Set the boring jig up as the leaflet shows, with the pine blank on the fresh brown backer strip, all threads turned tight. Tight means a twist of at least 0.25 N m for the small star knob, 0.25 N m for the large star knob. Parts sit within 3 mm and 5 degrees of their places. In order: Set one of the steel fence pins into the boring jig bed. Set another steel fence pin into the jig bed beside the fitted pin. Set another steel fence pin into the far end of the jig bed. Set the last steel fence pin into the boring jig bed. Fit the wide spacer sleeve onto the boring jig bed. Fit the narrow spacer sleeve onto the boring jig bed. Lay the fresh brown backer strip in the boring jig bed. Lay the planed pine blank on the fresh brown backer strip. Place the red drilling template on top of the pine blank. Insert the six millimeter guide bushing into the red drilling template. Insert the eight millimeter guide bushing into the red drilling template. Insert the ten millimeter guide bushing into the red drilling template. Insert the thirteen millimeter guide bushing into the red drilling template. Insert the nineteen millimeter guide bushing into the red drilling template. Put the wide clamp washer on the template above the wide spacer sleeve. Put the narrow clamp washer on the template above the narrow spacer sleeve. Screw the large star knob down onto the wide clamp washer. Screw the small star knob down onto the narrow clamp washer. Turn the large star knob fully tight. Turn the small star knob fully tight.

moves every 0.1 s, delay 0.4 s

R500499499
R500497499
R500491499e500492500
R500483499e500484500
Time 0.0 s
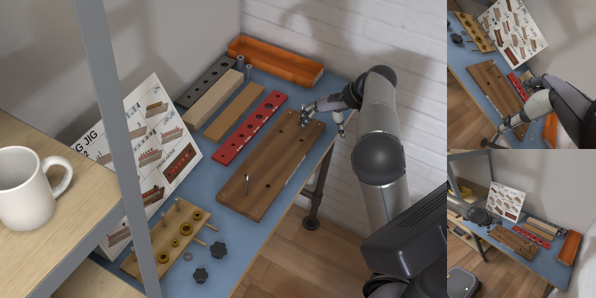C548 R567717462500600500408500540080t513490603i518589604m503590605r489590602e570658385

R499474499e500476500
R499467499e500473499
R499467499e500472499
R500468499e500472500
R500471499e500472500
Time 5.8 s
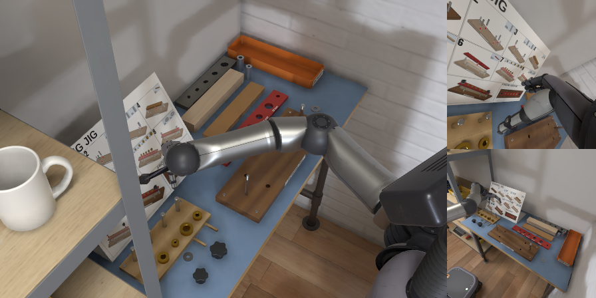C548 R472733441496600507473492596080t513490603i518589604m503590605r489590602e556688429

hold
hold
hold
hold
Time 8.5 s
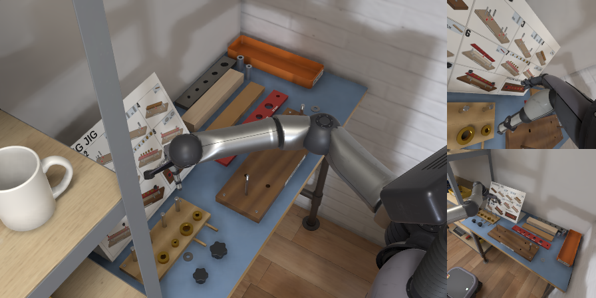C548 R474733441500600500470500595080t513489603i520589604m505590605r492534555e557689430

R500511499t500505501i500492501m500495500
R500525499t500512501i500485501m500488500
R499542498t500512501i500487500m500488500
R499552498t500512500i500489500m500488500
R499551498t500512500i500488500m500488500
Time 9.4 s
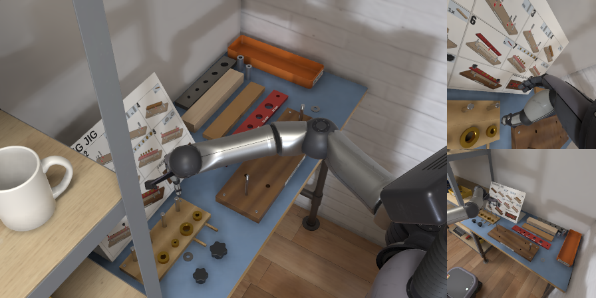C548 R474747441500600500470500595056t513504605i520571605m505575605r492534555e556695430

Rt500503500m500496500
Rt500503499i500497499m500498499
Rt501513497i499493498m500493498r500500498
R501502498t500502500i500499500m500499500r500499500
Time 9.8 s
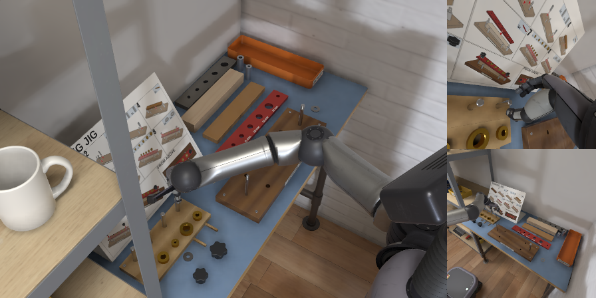C548 R473755441500600500470500595029t513518605i520559605m505560605r492534555e555697429

R501507498t500503500i500499500m500498500r500500498
R501516498t499497501i501502501m500501501r500500501
R500524499t500501500i500500501m500499500e498514497
R500529499t500501501i500499501m500498501
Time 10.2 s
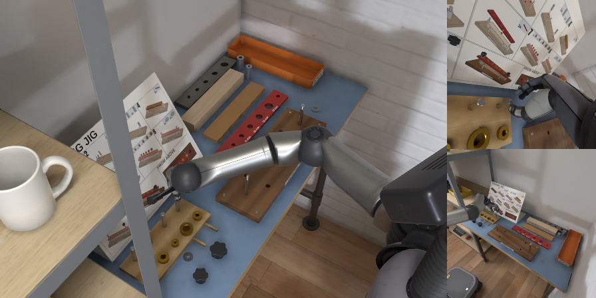C548 R473756441500600500470500595016t513526603i519554604m505555604r492534554e555697429

R500529499t500504500i500495500m500496500
R501523499i500494500m500495500
R501514499t500505500i500494500m500495500
Ri500494500m500495500
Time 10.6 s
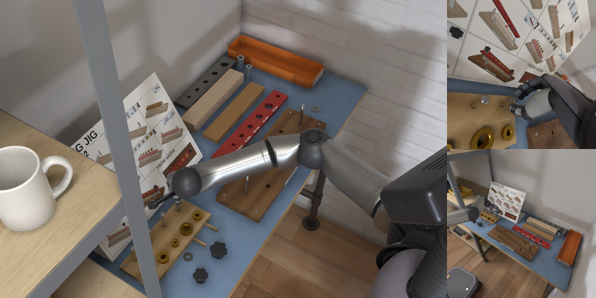C548 R473762441500600500470500595017t513525604i520555606m505555605r492534555e554701428

Rt500504500i500494500m500495500
Rt500501499i500498499m500499499
Rt500505498i499497498m500498498r500500499
Rt500508497i499497498r500500497
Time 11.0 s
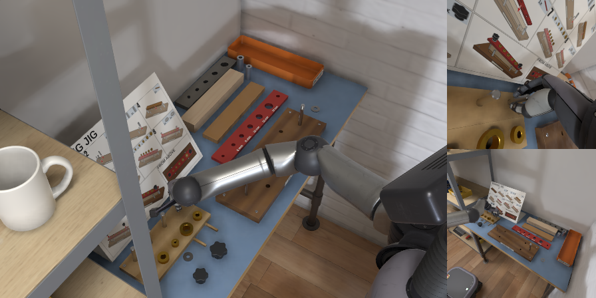C548 R474768441500600500470500595007t513529605i520548606m505549606r492534555e554704427

Rm500497499
hold
Rt501506499r500500498
Rr500500498
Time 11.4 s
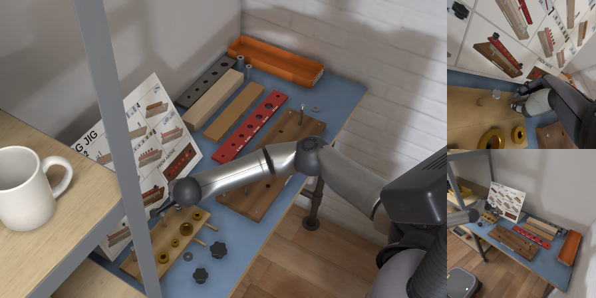C548 R474769441500600500470500595005t513530604i520547605m505548605r492534554e554704427

hold
Rt501506498r500501498
hold
hold
R500487499
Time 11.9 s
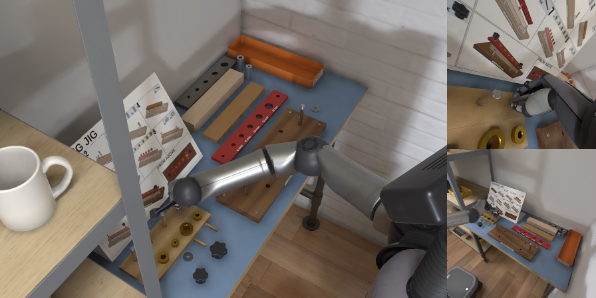C548 R474769441500600500470500595005t513530604i520547605m505548605r492534551e554704427

R503475500r500501499
R514467507
R530469516
R544478526
R554488532
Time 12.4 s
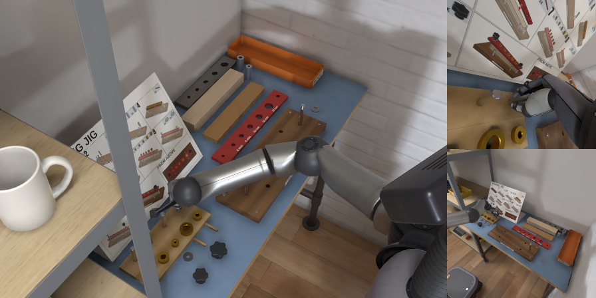C548 R474767441500600500470500595005t513530604i520547605m505548605r492535549e554702428

R558495534e557496524
R559498535e560498520
R559499535e559501515
R559499535
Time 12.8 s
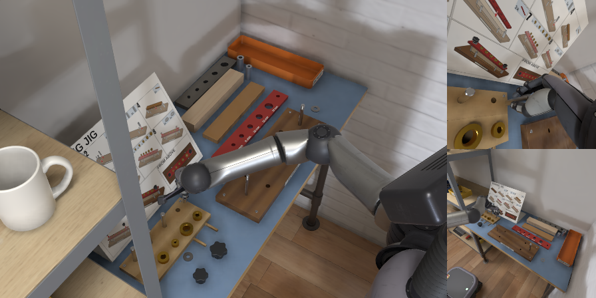C548 R483758446500600500470500595005t513530604i520547605m505548605r492536548e566697435

R558500534
R555501532
R543506526
R530511517
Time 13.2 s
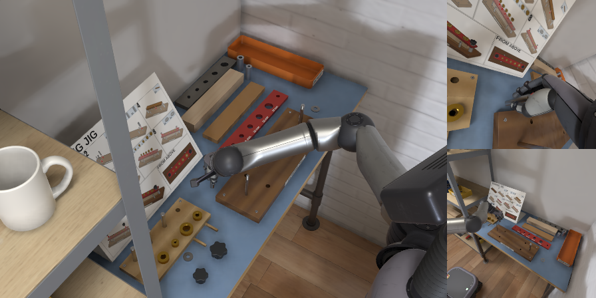C548 R502758458500600500470500595005t513530604i520547605m505548605r492536548e586697441

R515511508
R506507503500501499500
hold
hold
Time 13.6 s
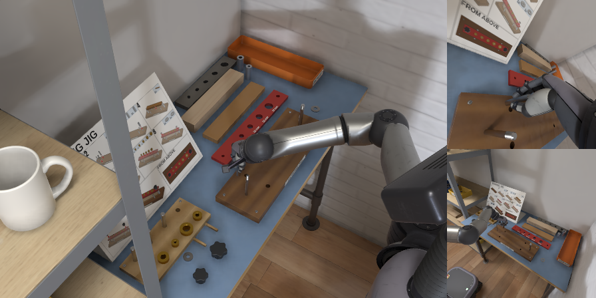C548 R518759468499600500470500595005t513530604i520547605m505548605r492536548e600697441

R500499499500500500500
hold
hold
R501500499
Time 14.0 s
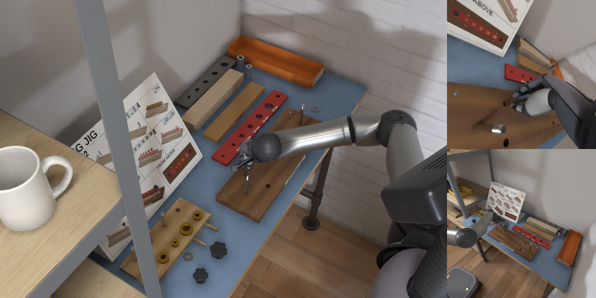C548 R521762469500600500471500596005t513530604i520547605m505548605r492536548e601697441

R501502499
R501503499
R501503500
R501503501
R501503501
R500503500
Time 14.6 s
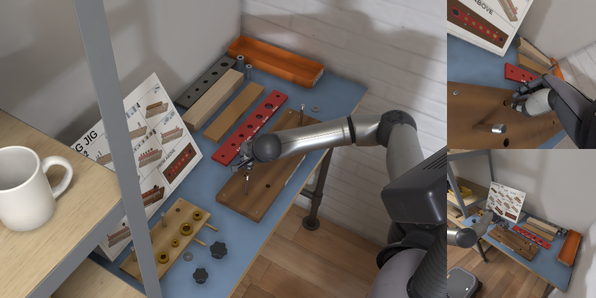C548 R521762469500600500471500596005t513530604i520547605m505548605r492536548e601697441

R500503499
hold
R500501499
R500500499
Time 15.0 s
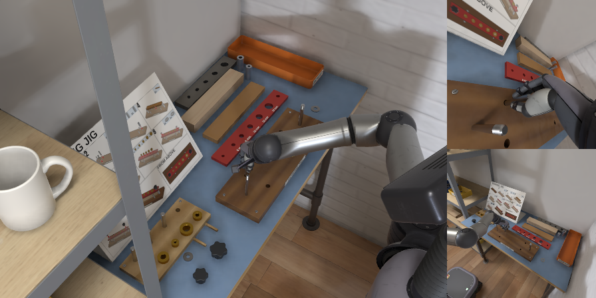C548 R522763470500600500471500596005t513530604i520547605m505548605r492536548e601697441

hold
hold
R499504498
R498508498
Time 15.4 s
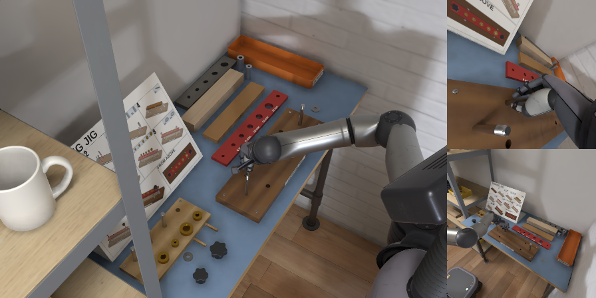C548 R521764470500600500471500596005t513530604i520547605m505548605r492536548e601697441

R498511498
R499509499
hold
hold
hold
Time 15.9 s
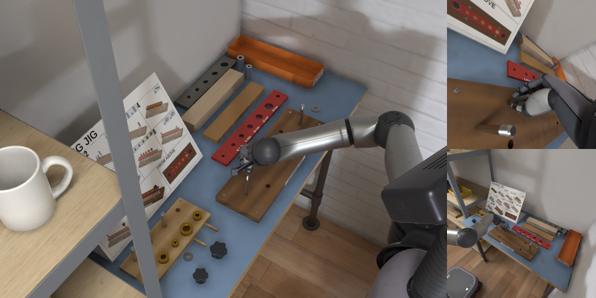C548 R521767470500600500471500596005t513530604i520547605m505548605r492536548e600698441

hold
Rt500503499i500499499m500498499
Rt500501500i500499500m500499500
Rt500499500i500501500m500502500
R500496499t500497500i500503500m500503500
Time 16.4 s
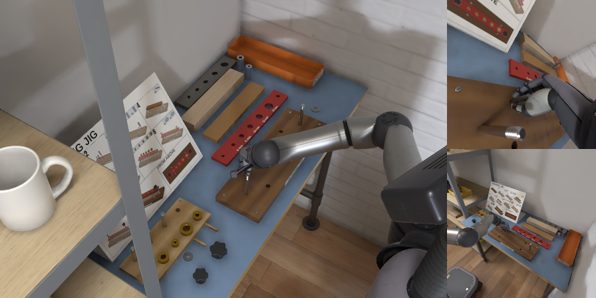C548 R521768470500600500471500596005t513530604i520547605m505548605r492536548e599698441

R500485499t500496500i500504500m500504500
R499472498t500492500i500509500m500508500r500499502
R493458493t500494500r500499504
R484451487r500499505
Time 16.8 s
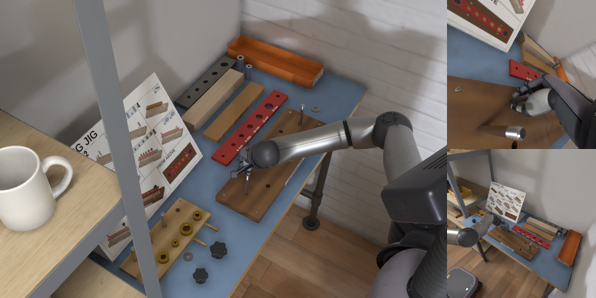C548 R521768470500600500471500596008t513528604i520548605m505550605r492536548e600698441

R469461475r500499504
R455478465r500499503
R445493457
R441499454
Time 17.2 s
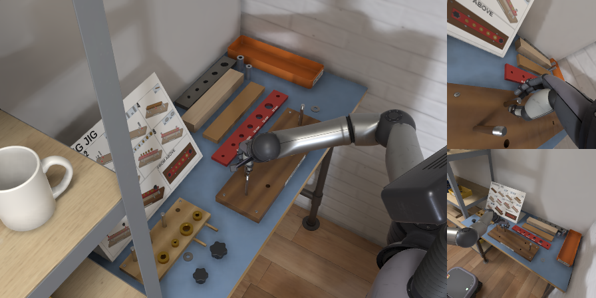C548 R519757468500600500471500596023t513521604i520557605m505557605r492535552e600696441

R440501453r500500501
R441501453
R441502453
R441502453
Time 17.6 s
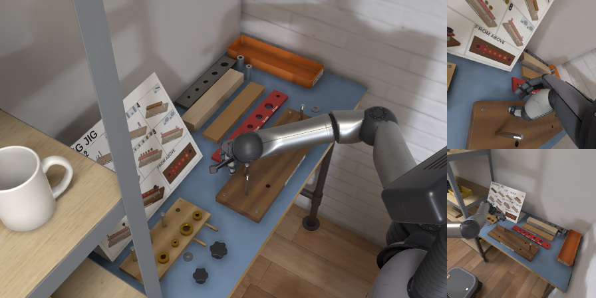C548 R504752457500600500471500596024t513521604i520557605m505558605r492534555e585694441

R442502453
R444502455e445515463
R454504462
R466508471
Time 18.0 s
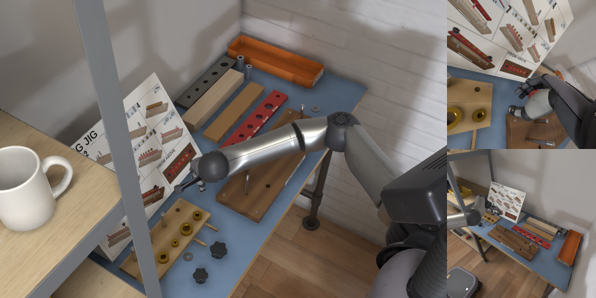C548 R484753442501600500471500596024t513521604i520557605m505558605r492534556e564694434

R481507483
R491504491
hold
hold
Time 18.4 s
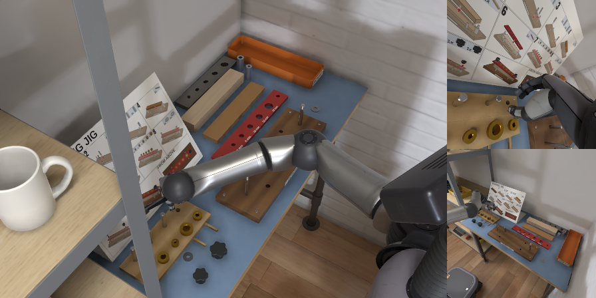C548 R468754430501600500471500596024t513521604i520557605m505558605r492534556e548698424

hold
R501504499
R501511499t500504499i499497499m500497499r500500499
R501521499t500502500i499498500m500498500r499500500
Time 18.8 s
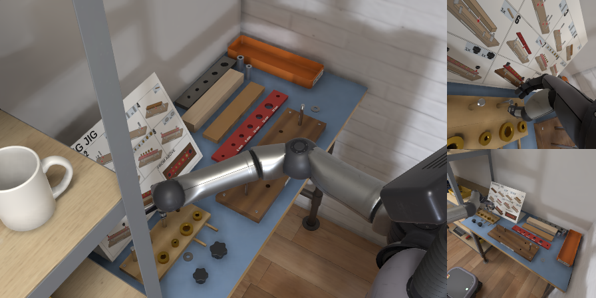C548 R465756428500600500471500596024t513521604i520557605m505558605r492534556e546699421

R501527499t500503500m500498500r500500499
R501530499i500499500m500498500r500500501
R500526499t500503500i500495500m500495500
R500518499t500503500
Rt500503500i500496500m500495500
